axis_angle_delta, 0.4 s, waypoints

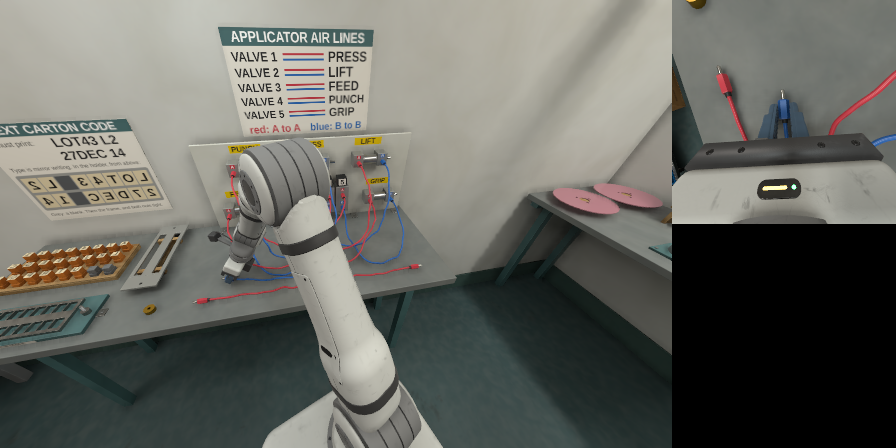R 591 175 18, 27 42 -87, 84 -54 -1, 16. Base. Head -29 37. Camera 0 108 601, 70 -39 -60, -49 -87 0

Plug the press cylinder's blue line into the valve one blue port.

position: 0.0 0.0 2.7; rotation: -0.01 0.03 -1.00 0.7; gripper: 0.0
base: 0.0 0.0 0.0
